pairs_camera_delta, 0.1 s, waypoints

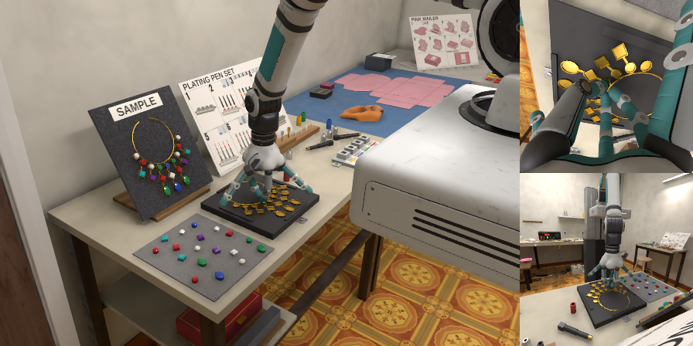R 8 55 1122, 0 88 47, -27 -45 85, 6, tips 0 -10 147, 113 -37 129, 7 9 148, -7 9 147, -113 -37 129. Base. Camera 1371, 0 -88 -47

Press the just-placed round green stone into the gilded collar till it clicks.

position x=-1 y=+0 z=+1 rotation rx=+0.0 ry=+0.6 rz=+0.3 grip=-5 thumb thumb_x=+0 thumb_y=+5 thumb_z=-2 index index_x=-1 index_y=+0 index_z=+1 middle middle_x=-5 middle_y=-5 middle_z=-1 ring ring_x=+5 ring_y=-5 ring_z=-1 little little_x=+0 little_y=+0 little_z=+0 | base forward=+0 left=-1 turn_left=+0.0
